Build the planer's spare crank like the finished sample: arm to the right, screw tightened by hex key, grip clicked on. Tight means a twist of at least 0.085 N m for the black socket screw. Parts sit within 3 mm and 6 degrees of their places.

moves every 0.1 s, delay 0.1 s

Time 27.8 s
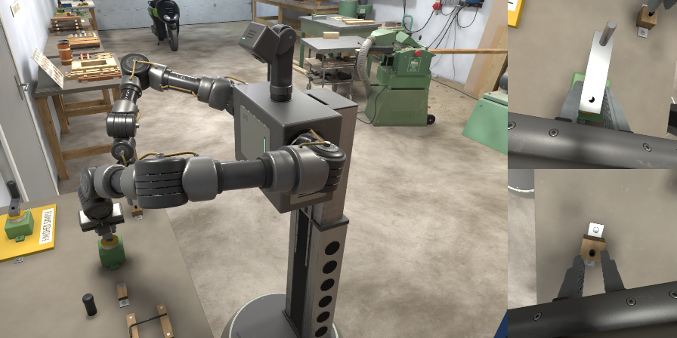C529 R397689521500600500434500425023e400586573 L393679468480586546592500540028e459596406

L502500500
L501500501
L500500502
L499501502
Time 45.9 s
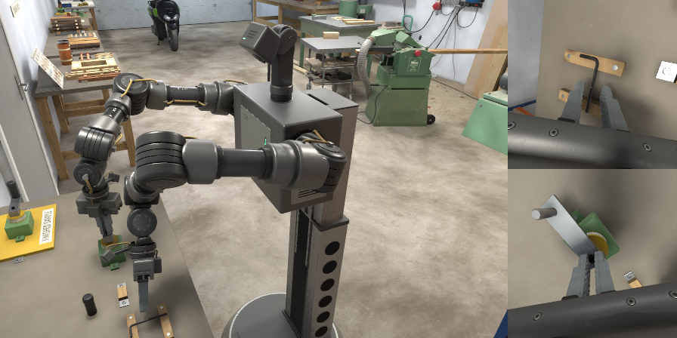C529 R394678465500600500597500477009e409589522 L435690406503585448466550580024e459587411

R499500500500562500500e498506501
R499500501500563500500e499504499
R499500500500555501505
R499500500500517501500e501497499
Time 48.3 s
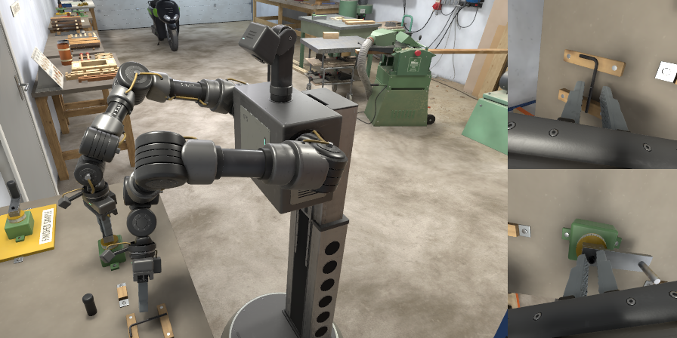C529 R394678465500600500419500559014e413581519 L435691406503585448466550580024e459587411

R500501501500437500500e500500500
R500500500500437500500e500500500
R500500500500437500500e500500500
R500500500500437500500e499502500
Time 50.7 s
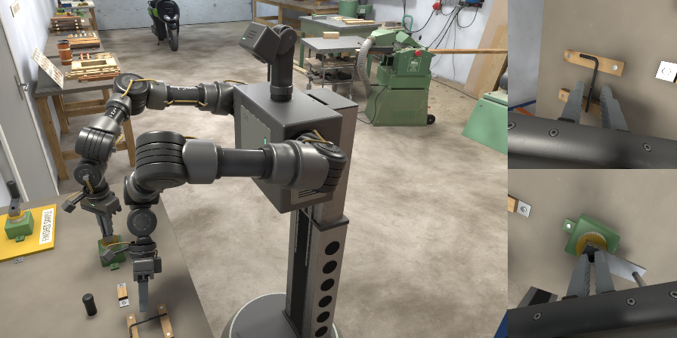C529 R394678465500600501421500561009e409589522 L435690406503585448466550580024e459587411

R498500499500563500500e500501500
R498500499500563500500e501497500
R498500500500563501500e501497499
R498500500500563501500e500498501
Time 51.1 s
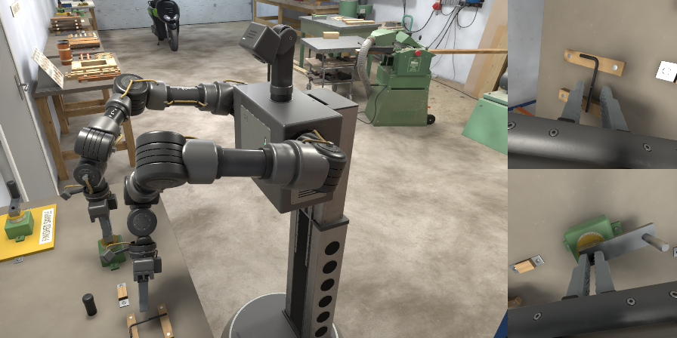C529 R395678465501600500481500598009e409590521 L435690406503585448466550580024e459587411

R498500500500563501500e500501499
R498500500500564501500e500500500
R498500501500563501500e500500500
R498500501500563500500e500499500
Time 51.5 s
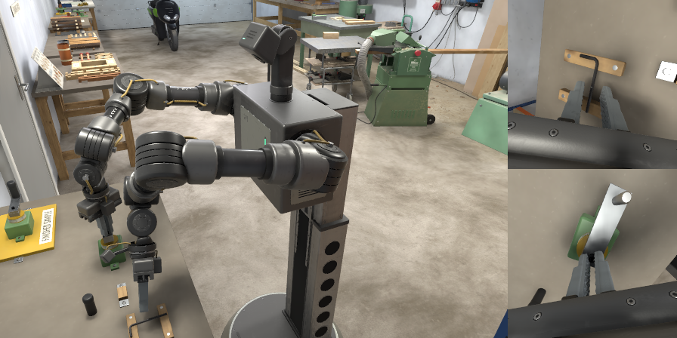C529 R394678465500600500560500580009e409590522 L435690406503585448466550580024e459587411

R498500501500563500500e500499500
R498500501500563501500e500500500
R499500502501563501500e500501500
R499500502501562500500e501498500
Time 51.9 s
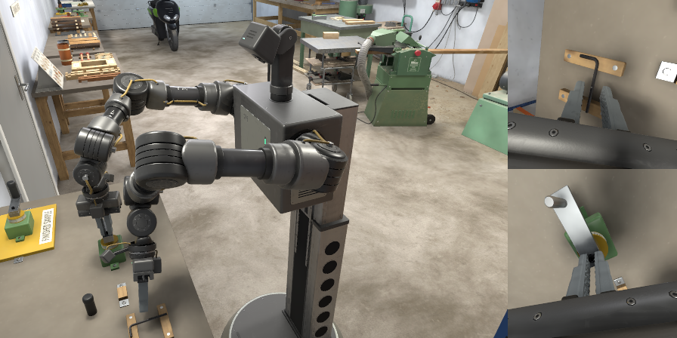C529 R394678465500600500600500508009e409590522 L435690406503585448466550580024e459587411

R499499502500563500500
R499499502500564500500e500500499
R500499501500563500500
R500499501501554500505
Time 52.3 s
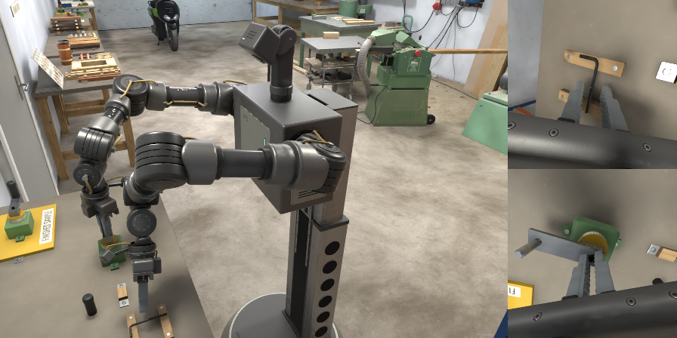C529 R394678465500600500573500432009e409590522 L435691406503585448466550580024e459587411

R500499501500517500500
R500499501500473500500e502493499
R501499501500445500500
R501499500500438500500e506483496
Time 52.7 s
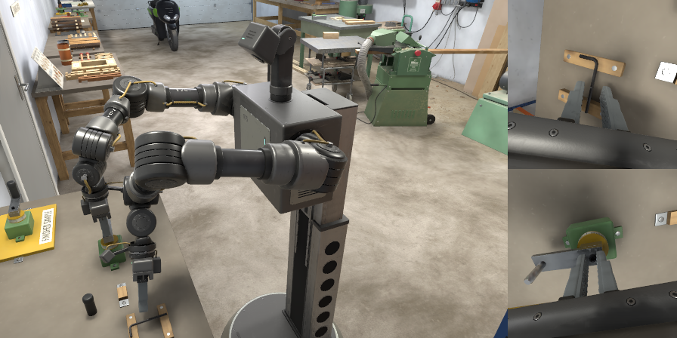C529 R394678465500600500559500420014e409590522 L435690407503585448466550580024e459587411

R501499500500437500500
R500499500500438500500
R500500500500437500500
R500499500500437500500e508484495
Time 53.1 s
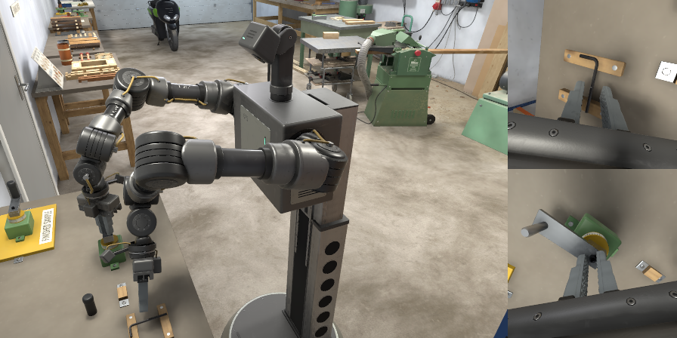C529 R394678465500600500599500490014e411584520 L435690406503585448466550580024e459587411

R500499500500437500500e506489496
R500499500500437500500e503495498
R500500500500438500500e500500500
R500500500500438500500e500500500
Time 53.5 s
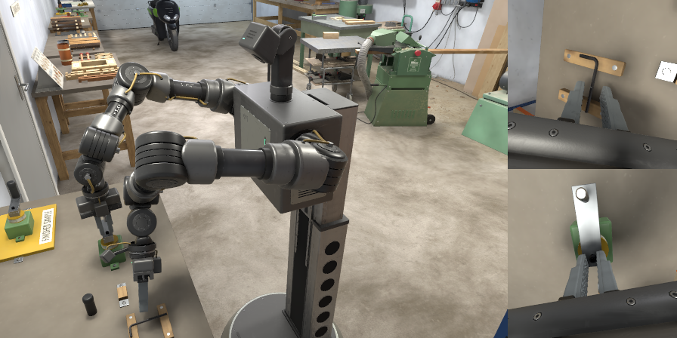C529 R394678465500600500580500559014e413581519 L435690406503585448466550580024e459587411

R500500501500438500500
R500500500500437500500e501498500
R500500500500438500500e500500500
R501500499500437500500e498503501
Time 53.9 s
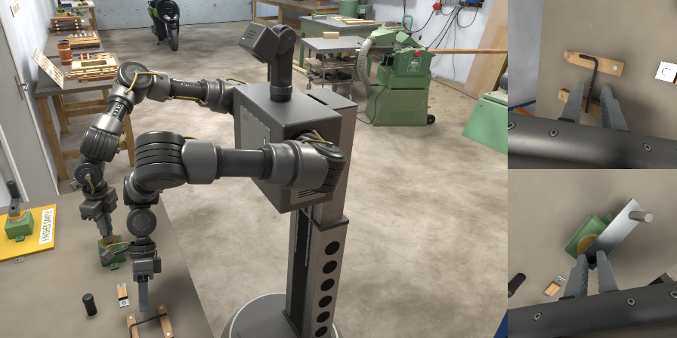C529 R394678465500600500511500599014e413580519 L435690406503585448466550580024e459587411

R500500500500437500500e499501501
R500500501500438500500e500500500
R500500501500437500500e500500500
R500499500500437500500e499501501
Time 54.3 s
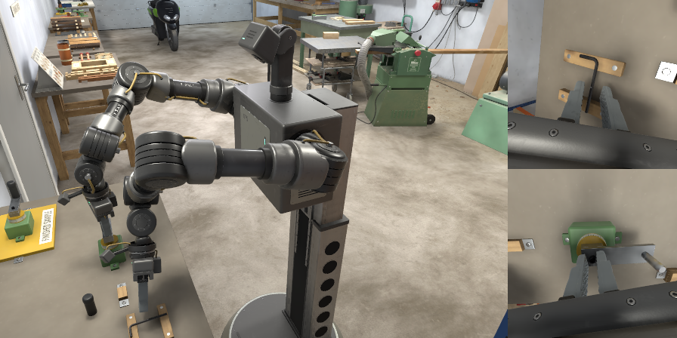C529 R394678465500600500434500575014e413581519 L435691406503585448466550580024e459587411

R500499500500438500500
R500500500500438500500e501498499
R500500500500437500500e500500499
R501500500500437499500e499503500
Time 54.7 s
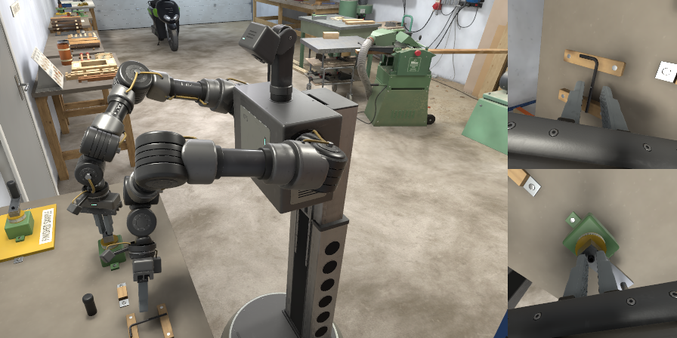C529 R394678465500600500400500502014e413580519 L435690406503585448466550580024e459587411

R500501500500437500500e500501500
R500501500500438500500e500501499
R500500500500437500500
R501500500500441500500
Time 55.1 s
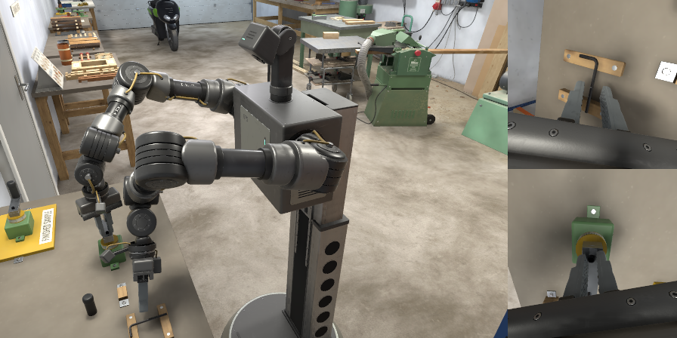C529 R394678465500600500440500420014e413580519 L435690406503585448466550580024e459587411

R500500500500460500500
hold
hold
R500500501
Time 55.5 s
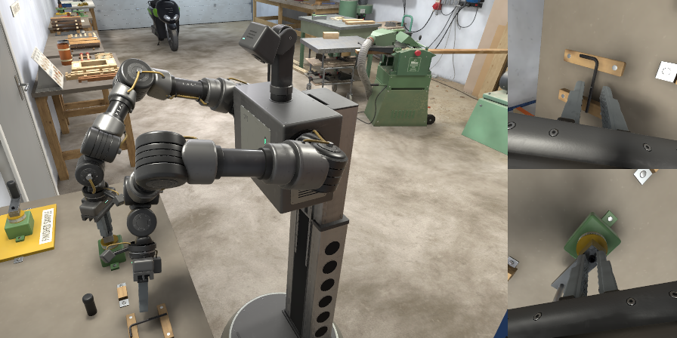C529 R394678465500600500481500402014e415578518 L435690406503585448466550580024e459587411

hold
hold
R500499500500523500494
R500499500500546500500
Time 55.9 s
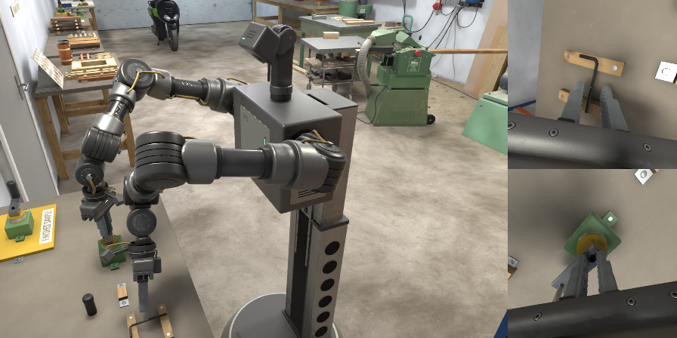C529 R394678465500600500481500402014e415578518 L435690406503585448466550580024e459587411

R500500500500560500500
R500501500500563500500
R500501500500563500500
R500501499500563500497
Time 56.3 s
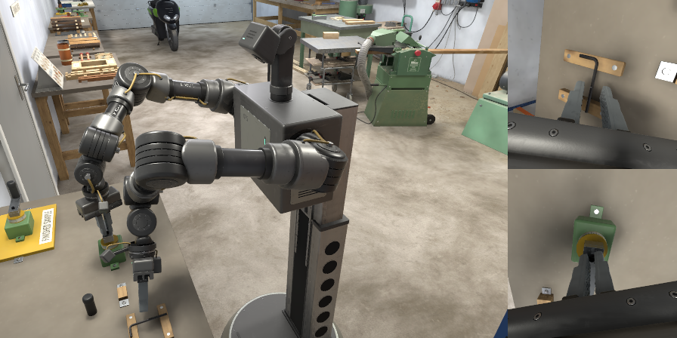C529 R394678465500600500423500436008e412583520 L435690407503585448466550580024e459587411

R500501499500563500500
R499501499500562500500
R499501499500562501500e497510501
R499501499500563501500e499503501
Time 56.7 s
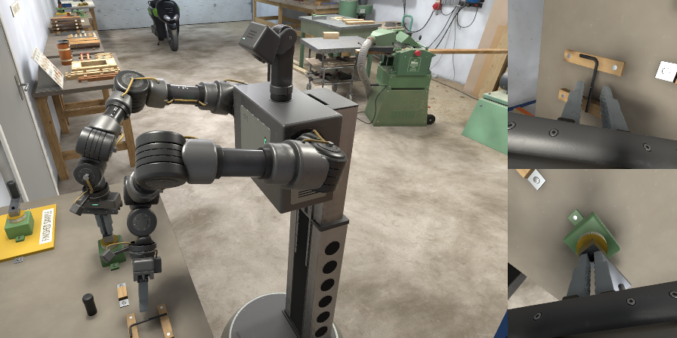C529 R394678465500600500401500513008e410588521 L435690407503585448466550580024e459587411

R499501499500563501500e500500500
R499501499500563500500e500500500
R498501499500563500500e499503502
R498501500500563501500e500501500
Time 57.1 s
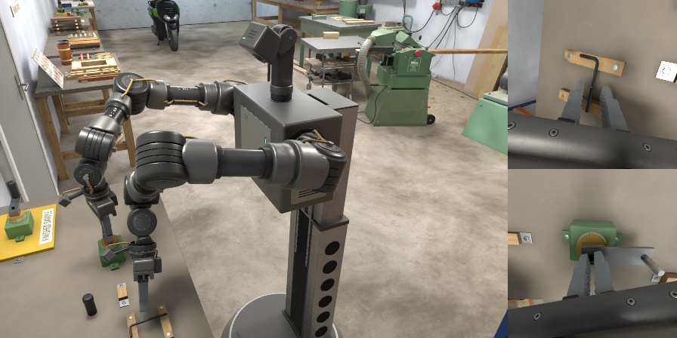C529 R394678465500600500443500582008e409589521 L435690406503585448466550580024e459587411

R498500500500563501500e500500500
R498500500500563501500e500499500
R498500500500563501500e501497500
R498500500500563501500e500500500
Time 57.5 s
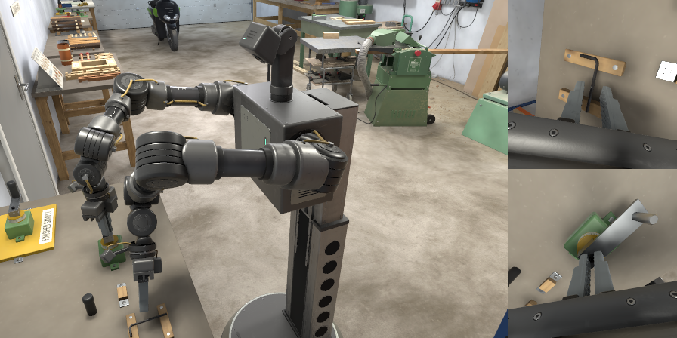C529 R394678465500600500533500594008e409590522 L435690406503585448466550580024e459587411

R498500501500563501500e500500499
R498500501500563500500e500499500
R498500501500563500500
R499500501500562501500e500501499
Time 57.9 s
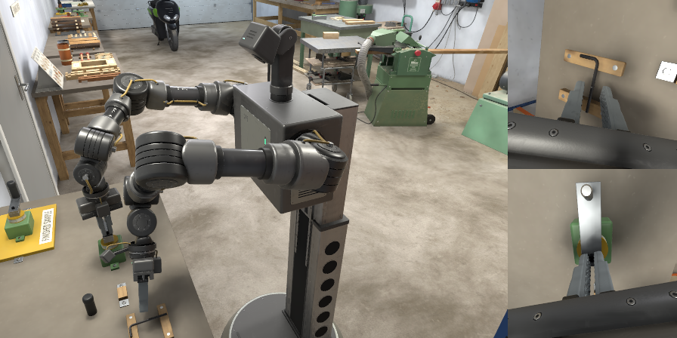C529 R394678465500600500592500539008e409590522 L435690406503585448466550580024e459587411

R499500501501563501500e501498500
R499500501501562500500e502497498
R499500501500562500500e501498499
R499500501500562500500
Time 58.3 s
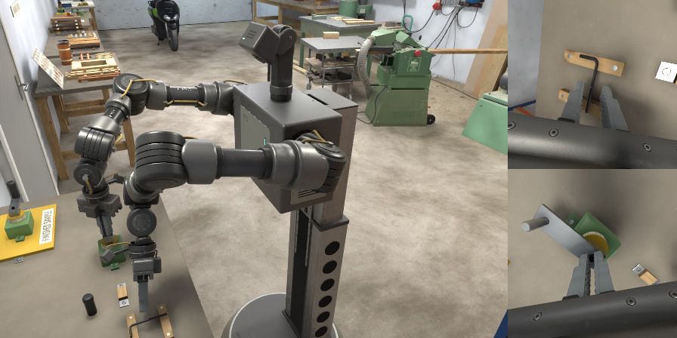C529 R394678465500600500595500467008e409590522 L435690406503585448466550580024e459587411

R500500501500563500500e498506500
R500500501500556500506
R500500501500517500500
R500500500500473500500
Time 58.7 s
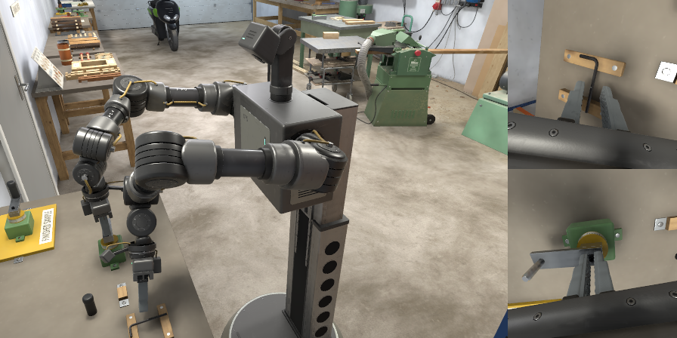C529 R394678465500600500542500409012e409592522 L435690406503585448466550580024e459587411

R500499500500445500500
R501499500500438500500
R501499500500437500500e506483497
R500499500500437500500
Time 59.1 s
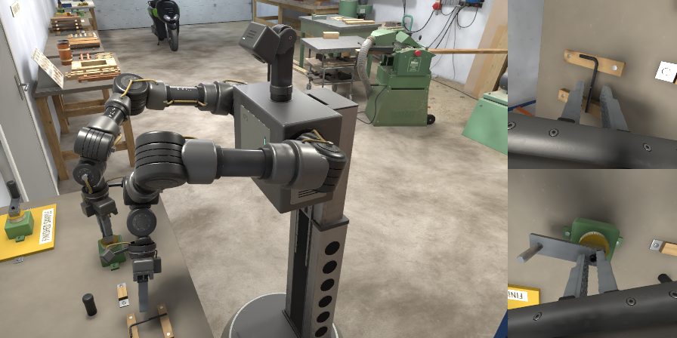C529 R394678465500600500581500442014e409589522 L435690406503585448466550580024e459587411

R500499500500437500500
R500499500500438500500
R500499500500437500500
R500500500500437500500
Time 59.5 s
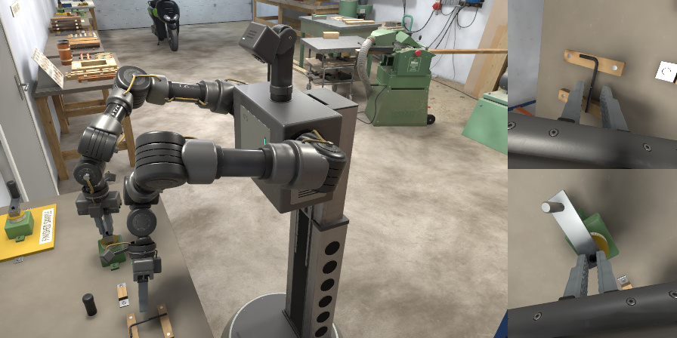C529 R394678465500600500598500521014e412583520 L435690406503585448466550580024e459587411

R500500500500437500500e503494499
R500500500500438500500e500500501
R500500500500437500500e499502501
R500500500500438500500e499501501
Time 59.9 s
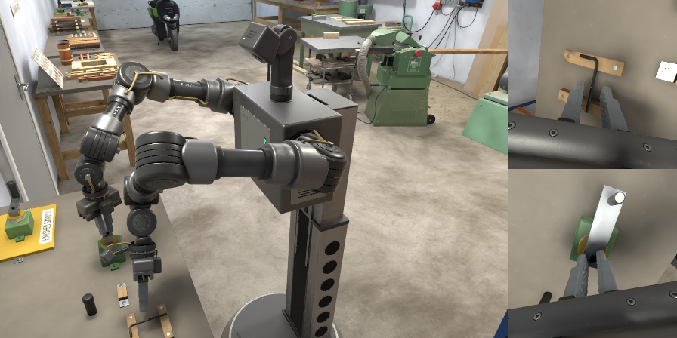C529 R394678465500600500541500591014e413581519 L435690406503585448466550580024e459587411

R500500500500437500500e499501501
R501499500500438500500
R500500500500437500500e501498499
R500499500500437500500e500500500
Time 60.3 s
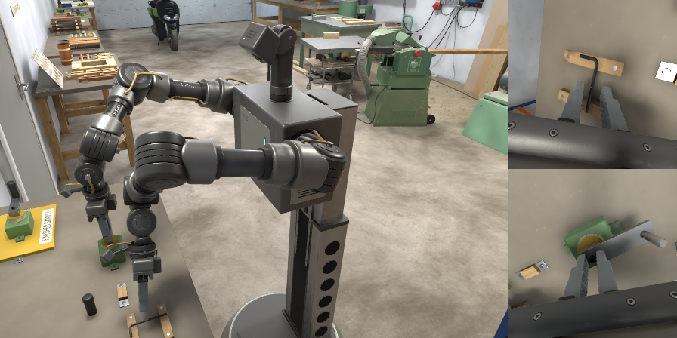C529 R394678465500600500461500592014e413580519 L435690406503585448466550580024e459587411

R500500500500437500500e498503501
R500500500500437500500e500501499
R500500501500437500500e500500500
R501500500500437500500e500500500
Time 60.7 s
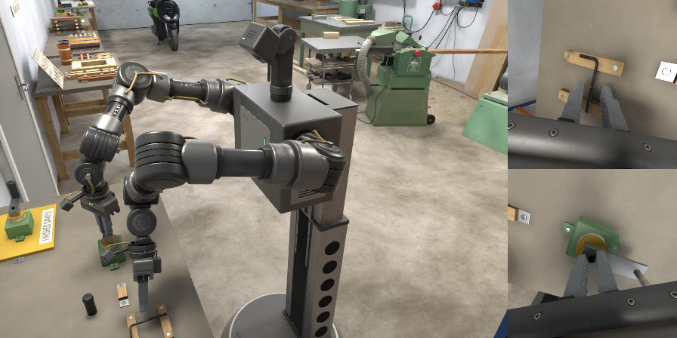C529 R394678465500600500409500542014e413581519 L435690406503585448466550580024e459587411

R500499500500437500500e499501500
R500500500500437500500e500500499
R500501500500437500500e500501499
R500501500500438500500e501499499
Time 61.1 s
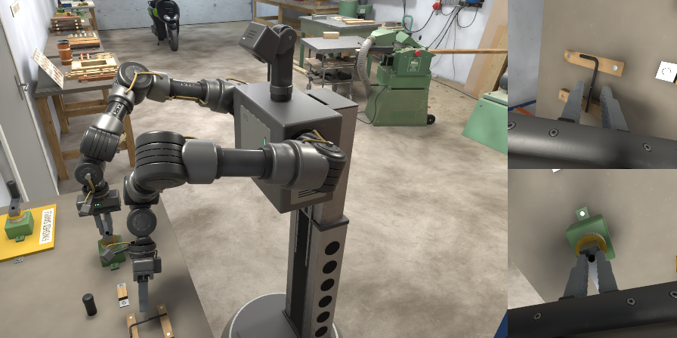C529 R394678465500600500408500460014e413581519 L435690406503585448466550580024e459587411

R500500500500438500500e502497498
R500500501501441500500
R501500500501460500500
R501500500500482500500
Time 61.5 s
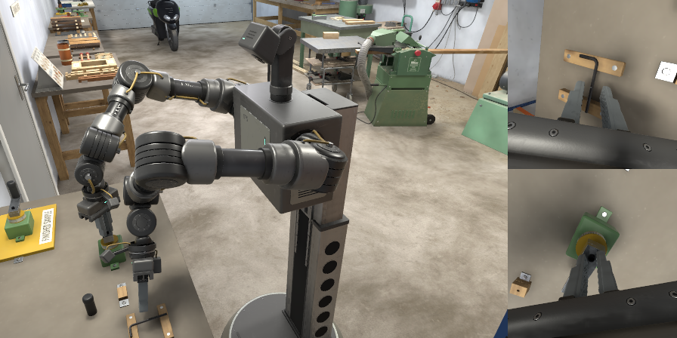C529 R394678465500600500473500404014e415579518 L435690407503585448466550580024e459587411

hold
hold
hold
R500500500500524500494 L500503498500500500491
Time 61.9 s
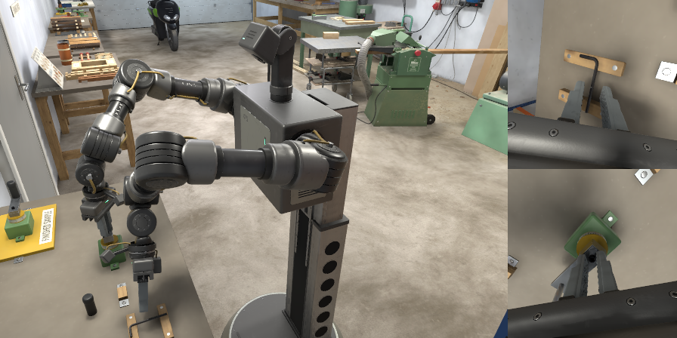C529 R394678465500600500482500402014e415579518 L435690406503585448466550580024e459587411

R500500500500547500500 L501508496
R500500500500561500500 L501514492
R500500500500562500500 L501517490500499500500
R500500500500563500500 L500516491
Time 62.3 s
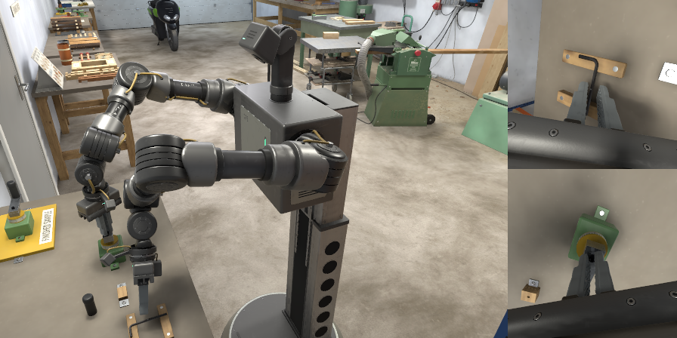C529 R394678465500600500438500422008e413582520 L435693405503585448466550580015e459589410

R500500500500563500500 L501512494500499500500
R499500499500562500497 L500507497
R499500499499562501500
R499500499499562501500e497507502
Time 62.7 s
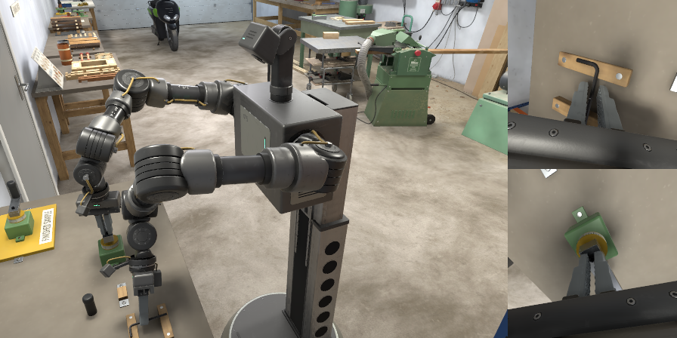C529 R394678465500600501400500504008e410589521 L435698402504585448465550579015e458594409

R499500499500563501500e499503501 L500500500500500500485
R499500499500563500500e501498499
R499500500500562500500e500500500
R498500500500562501500e500499501 L500500500
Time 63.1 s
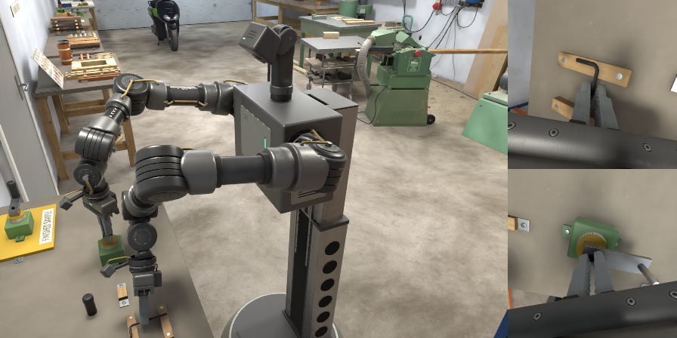C529 R394678465500600500436500577008e409590522 L436698402504585448465550579005e458594409

R498500500500562501500e500500500
R498500500500563501500e500499500
R498500500500563501500e500500500
R498500500500562501500e501497499
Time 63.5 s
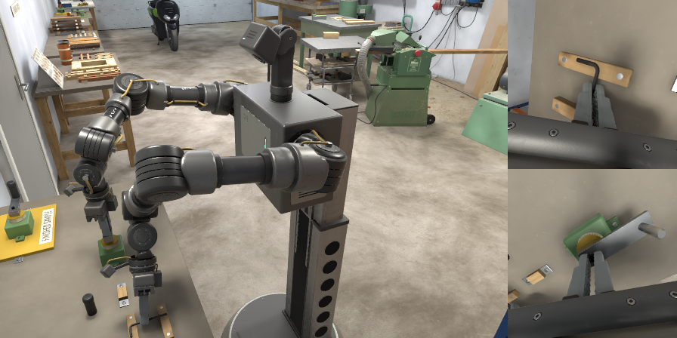C529 R394678465500600500503500600008e409590522 L436698402504585448465550579004e458594409

R498500500500563501500
R498500500500563501500e500499501
R498500501500563500500e500500500
R498500501500563500500e501497499
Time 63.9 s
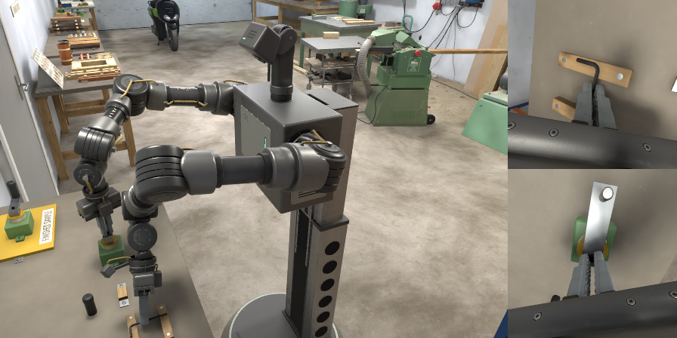C529 R394678465500600500582500557007e409590522 L436698402504585448465550579004e458594409

R499500501501563501500e501499499
R499500501501563501500e501499499
R499500501500562500500e500499500
R499499501500563500500e500499500
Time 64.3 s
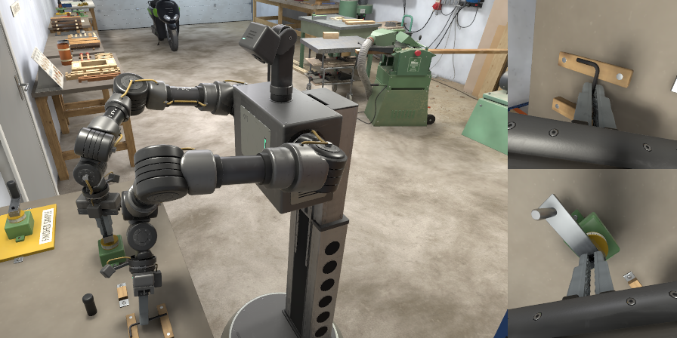C529 R394678465500600500599500488007e409590522 L436698402504585448465550579004e458593409

R499499501500563500500e500500499
R499499501500563501500
R500499501500555501506
R500499501500517500500
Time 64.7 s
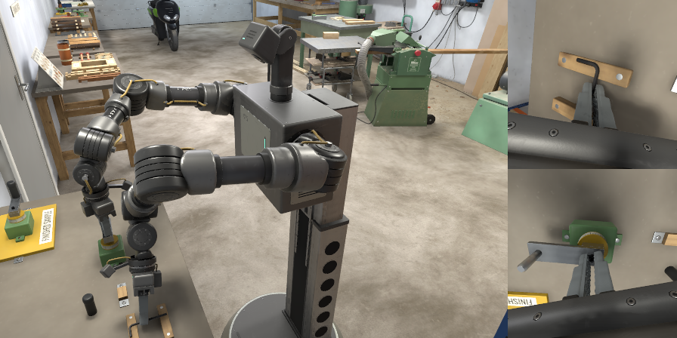C529 R394678465500600500558500419008e409591522 L435698402504585448465550579004e458593409

R500499501500474500500
R500499500500445500500e505485497
R501500499500437500500
R501499499500436500500
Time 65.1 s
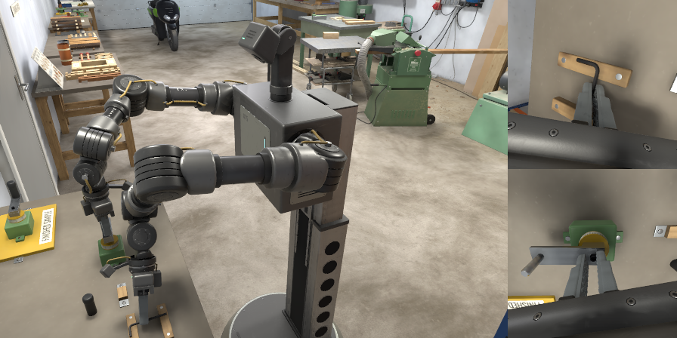C529 R394678465500600500575500433014e410588522 L435698402504585448465550579004e458594409

R501499500500437500500
R500499501500438500500e507484495
R500500501501437500500
R500499500500437500500
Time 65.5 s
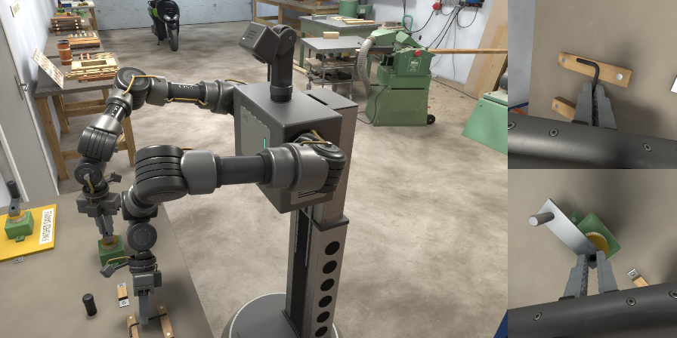C529 R394678465500600500600500500014e411584521 L435698402504585448465550579004e458593409

R500499499500437500500e503494498
R500500500500438500500e500499500
R500500500500437500500e499502500
R500500501500438500500e499502501
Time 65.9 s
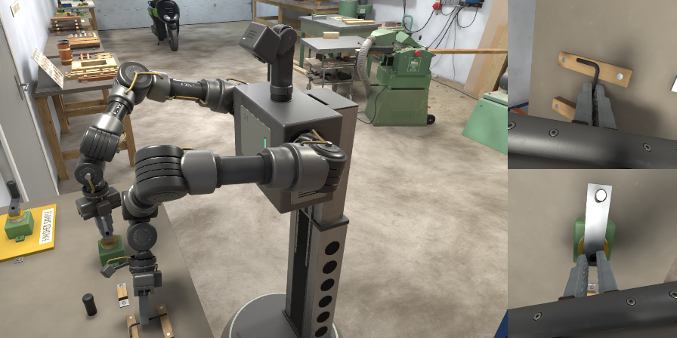C529 R394678465500600500567500575014e413581519 L436698402504585448465550579004e458593409

R500500500500437500500
R500500500500437500500e501499499
R500499500500438500500e500500499
R500500500500438500500e499501500
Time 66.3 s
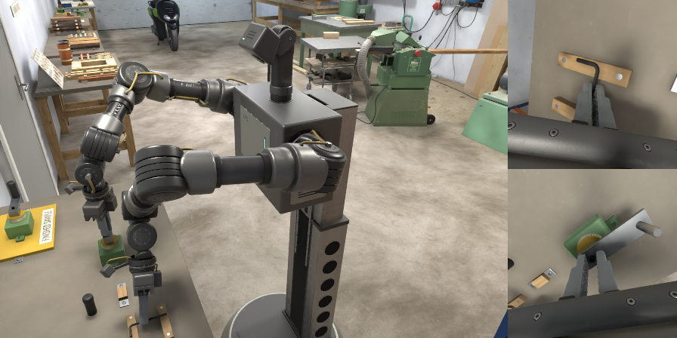C529 R394678465500600500480500598014e413581519 L436698402504585448465550579004e458593409

R500500500500437500500e500500500
R500500500500436500500e500500500
R500500500500437500500e499502500
R500500500500437500500e500500500
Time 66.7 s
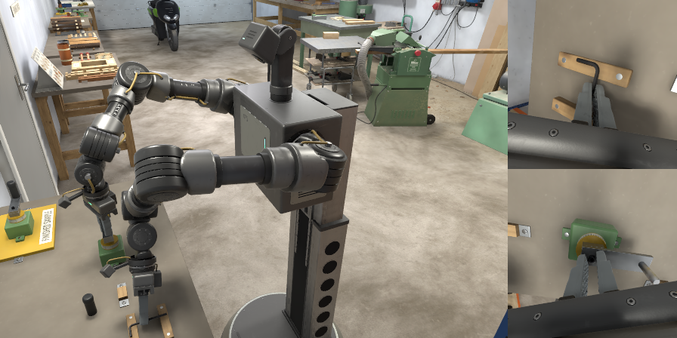C529 R394678465500600500420500560014e413581519 L435698402504585448465550579004e458594409

R500500500500437500500e500500500
R500500500500437500500e501499499
R500500500500437500500e501498499
R500500500500438500500e500500499
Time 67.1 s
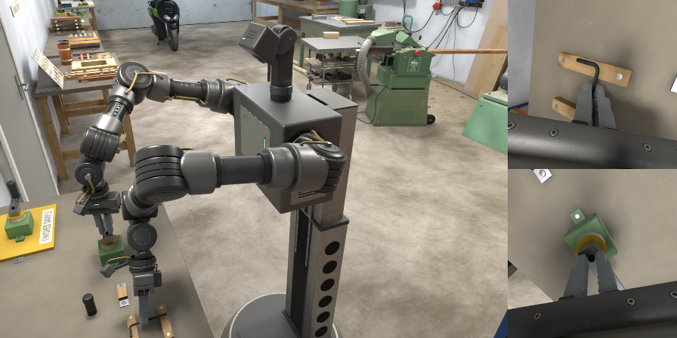C529 R394678465500600500402500480014e413581519 L435698402504585448465550579004e458593409

R501500500500437500500e499501500
R501501500500437500500
R500501500500441500500
R500500500501460500500
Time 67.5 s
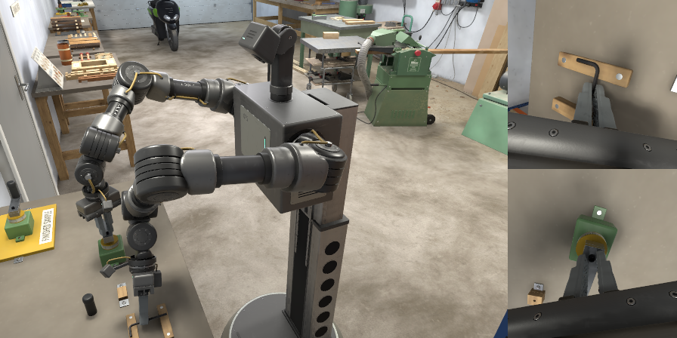C529 R394678465500600500457500410014e414579519 L435698402504585448465550579004e458593409

R500499500501482500500
hold
R500500501
hold
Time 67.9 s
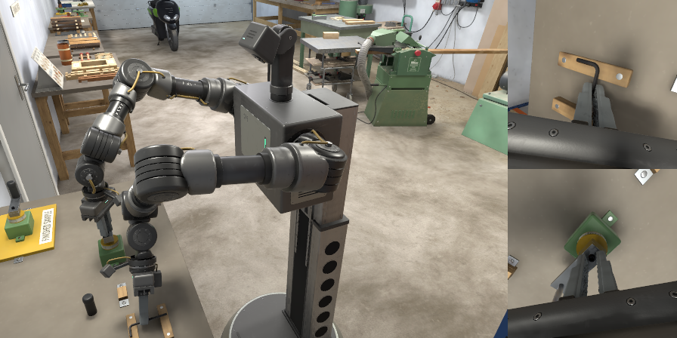C529 R394678465500600501481500402014e415578518 L436698402504585448465550579004e458593409

hold
R500500500500522500494
R500500500500543500500
R500500500499557500500
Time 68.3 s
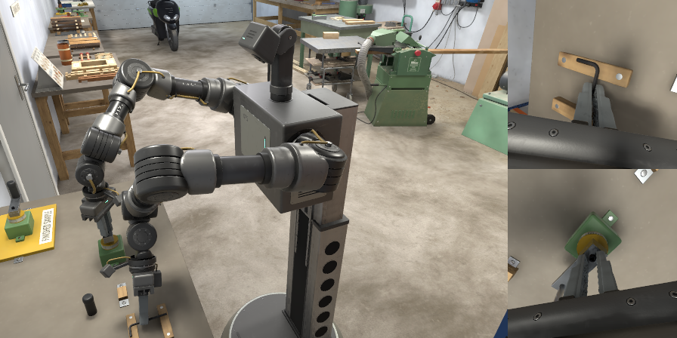C529 R394678465500600501465500406013e414580519 L436698402504585448465550579004e458593409

R500500500499558500500
R500500500500558500500
R500500499500558500497
R500500499500559500500
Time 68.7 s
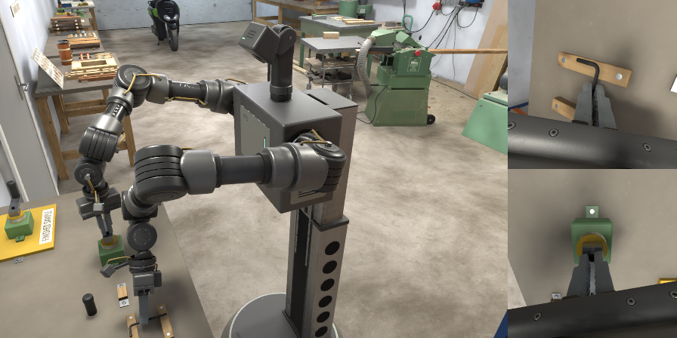C529 R394678465500600500415500448008e412584520 L435698402504585448465550579004e458593409

R499500499500559501500
R499500499500558501500
R499500499500558501500e498507501
R499500499499558500500e499502501
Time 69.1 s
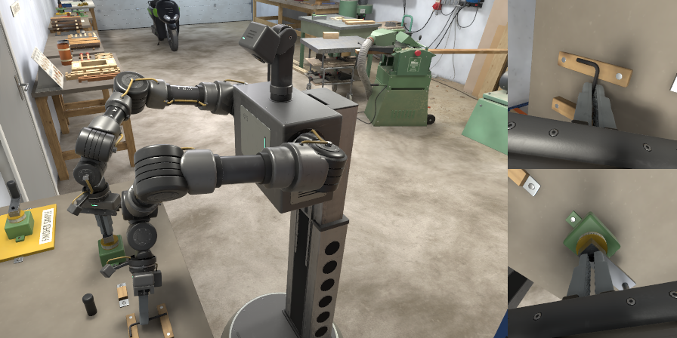C529 R394678465500600501405500532007e409590521 L436698402504585448465550579004e458593409

R499500499499559501500e499501502
R499500499499559501500e500498500
R498500500500558501500
R498500500500558500500e501498498
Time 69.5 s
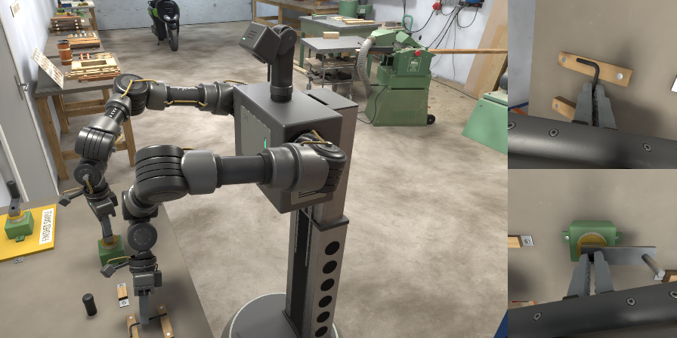C529 R394678465500600500446500584007e409590522 L436698402504585448465550579004e458593409

R498500500500558500500e501497500
R498500500500559501500
R498500500500559501500e500499500
R498500500500559501500e500499500
